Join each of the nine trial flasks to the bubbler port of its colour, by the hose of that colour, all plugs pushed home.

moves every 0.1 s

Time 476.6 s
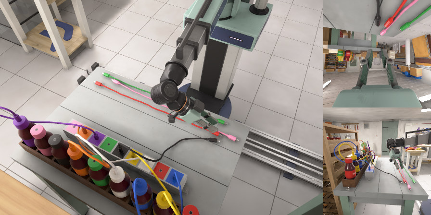C553 R546688371578560484518503598024e512647402

R509544499
R502536499
R500522499
R500511500
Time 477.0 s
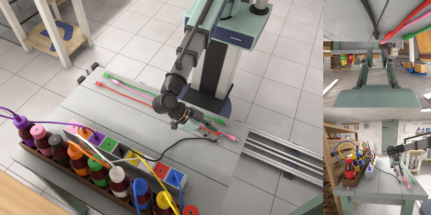C553 R547699371580557482522500598024e512660403

hold
hold
hold
R500507500500499500500
R500513501500498500500
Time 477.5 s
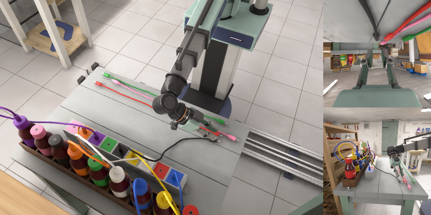C553 R547699371580557483521500598024e512661403

R500520501500497500500
R500522501500497500500
R500521500
R500519500
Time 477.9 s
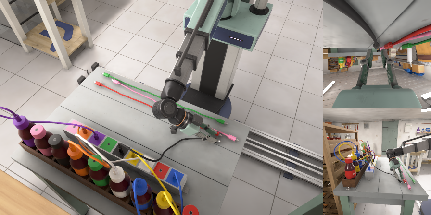C553 R547706371581557485518500598024e512666401

R500513500
hold
hold
R500500500500500500476
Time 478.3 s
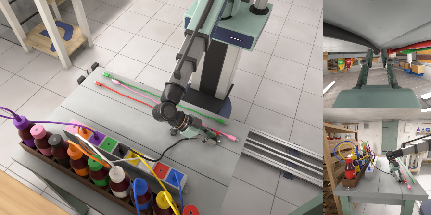C553 R547709371581557485518500598024e511669401

hold
hold
hold
hold
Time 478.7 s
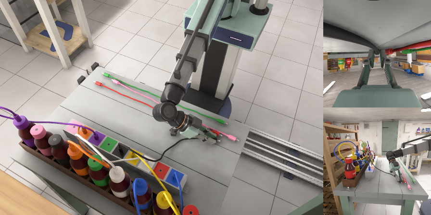C553 R547709371581557485518500598015e511669401

hold
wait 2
R500492500
R499482500500500501500
R495466500499499503500
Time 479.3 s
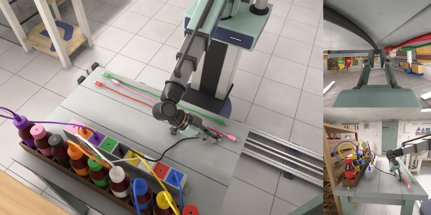C553 R547706371580558485518500598014e511667401

R488454500498497506500
R475450501497495510500
R461451501496493514500
R448457501495491518500
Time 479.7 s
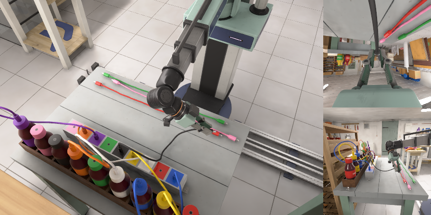C553 R538690371574566487512505599014e509651401

R439463501494490521500
R435467501493489523500
R434469501493488525500
R434469501492488526500
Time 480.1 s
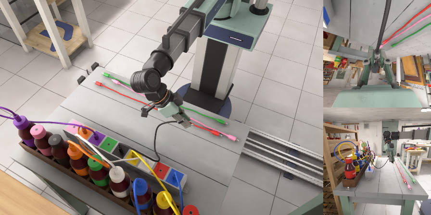C553 R517679372556582490497514599014e499634400

R434469500493487526500
R433469501493488526500
R433469500493488526500
R433469500492488526500
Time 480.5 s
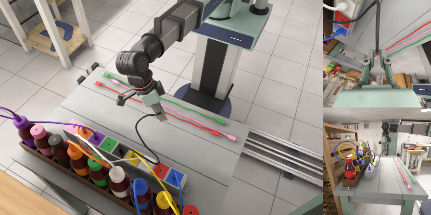C553 R496669372531594488479519596014e492619400

R433469500492488526500
R433469500492487526500
R433469499493488526500
R432470497493488526500
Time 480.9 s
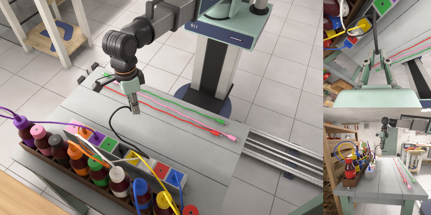C553 R474658372506598482461518590014e486607402

R432472494493488526500
R431477489492488526500
R430481484492488526500
R431488477492488525500
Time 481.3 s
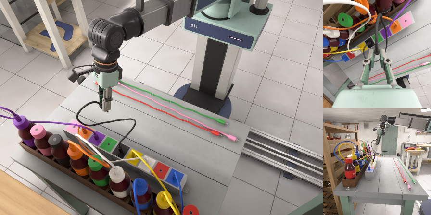C553 R451650369481594473444512582014e478601403

R431493472493488525500
R433498468493489522500
R436503466494491519500
R442510466495494514500
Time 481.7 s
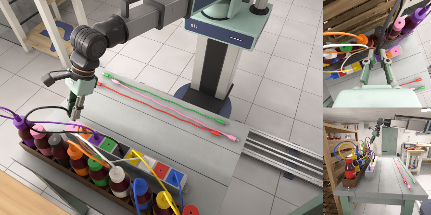C553 R429649359463585464433503574014e468604399

R451516468497496509500
R464520473498498505500
R475519480
R487513489
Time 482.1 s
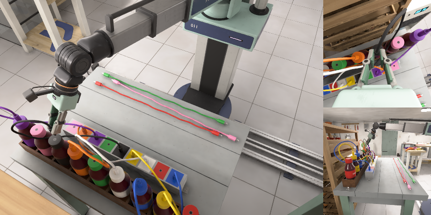C553 R417655351459582461431500573014e458610392

R494507495
hold
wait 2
R500502500501500501500
R499506500502500502500
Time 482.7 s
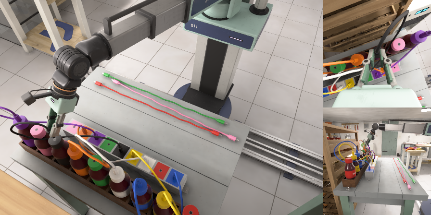C553 R416656350459582461431500573014e456612391

R499511499
R499515500
R500518500
R500520500
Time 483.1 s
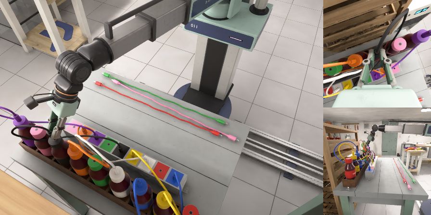C553 R416660350457582462431498573014e457615390

R500522500
R499520500
R499515500
hold
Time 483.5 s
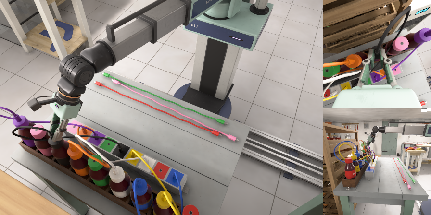C553 R416663350456580460431498573014e457619391

hold
R499514499
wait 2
R499510500
R499506500
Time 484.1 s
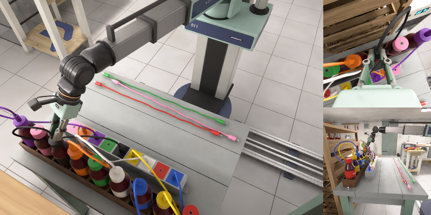C553 R416663350456581460431498573014e457619391

R499502500
R500499499
hold
R500498500
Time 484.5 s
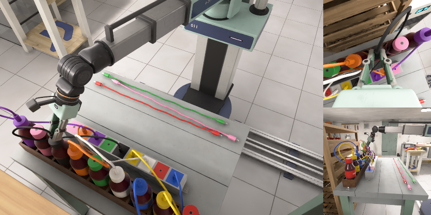C553 R416662350457582462431498573014e457618390

hold
hold
R500499500500500500512
hold
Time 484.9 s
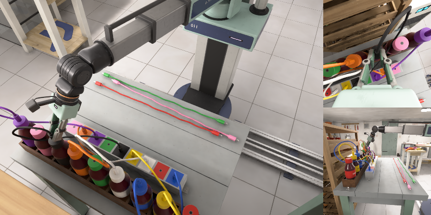C553 R416662350457582462431498573018e457617390

hold
R500500500
R503498503
R508495507
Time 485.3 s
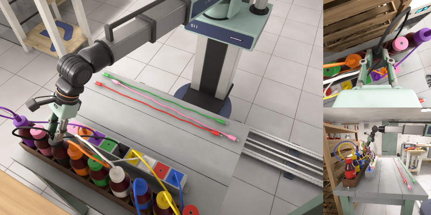C553 R417662350457582462431498573027e457617390

R517490516502498500500
R525485525505496501500
R530483536511491501500
R531484544518486502500
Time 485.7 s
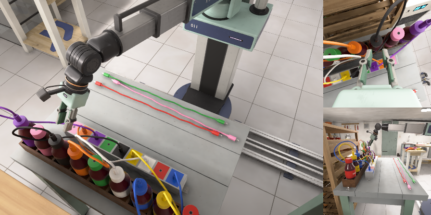C553 R424657358459584466427492568027e463613396

R528487550524481503500
R523490554528478503500
R519494557529476503500
R516497558530476503500
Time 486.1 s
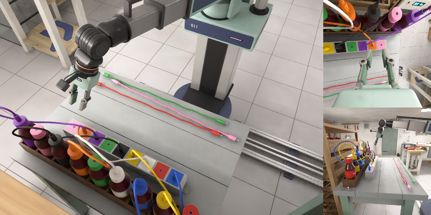C553 R432654376462591482414472543027e469606404

R513501559530476503500
R511505560531476504500
R506510560531476504500
R503515559531476504500
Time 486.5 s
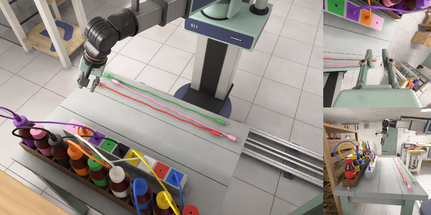C553 R436655396460592503409460506027e474607411

R498521557530476503500
R495525554530476503500
R492528552530476503500
R491530551530476504500
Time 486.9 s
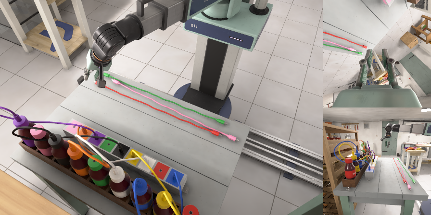C553 R434664414453586522414461467027e477616419

R490531550530476504500
R490531550530476504500
R490531550530477504500
R489531549530476504500
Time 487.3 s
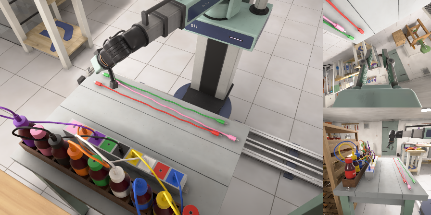C553 R431674430442574535429475434027e481630427

R490532548529477504500
R490534545528478503500
R493539537523482503500
R495545524516487502500
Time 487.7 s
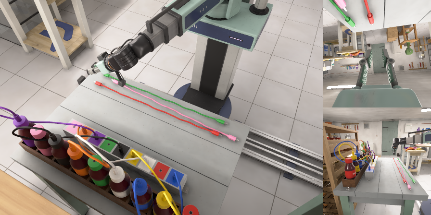C553 R427686444430560540448496415027e484646438

R498546511509492501500
R499540503
R500528500
R500515500
